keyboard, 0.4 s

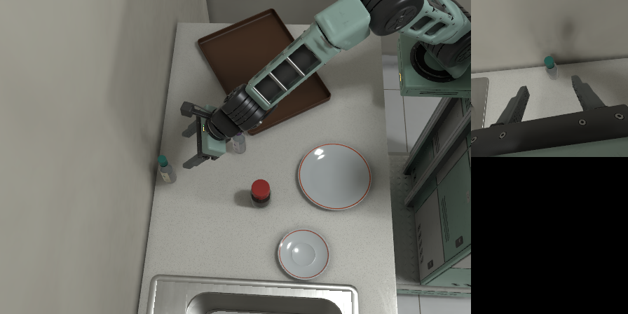R -174 1104 528, -63 78 -4, -6 0 100, 72. Camera 1285, -5 91 41, 100 6 0

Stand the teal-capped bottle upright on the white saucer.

> a25 f15 s7 e7 l3
